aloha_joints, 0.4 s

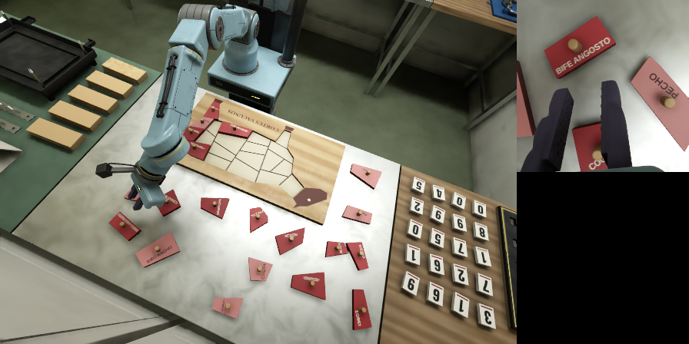R joints -5 57 11 54 -65 57 -124, 828 37 82, 52 -37 -77, -57 -82 1, 26. Torso joints 414. Base. Camera 960 373 697, -48 -10 -87, -38 92 10
[-0.084, 1.002, 0.185, 0.950, -1.129, 0.987, -2.170, 0.35, 0.414, 0.000, 0.000, 0.000]

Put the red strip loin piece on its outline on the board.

[-0.043, 1.129, 0.225, 0.783, -1.126, 0.876, -2.293, 0.35, 0.414, 0.000, 0.000, 0.000]
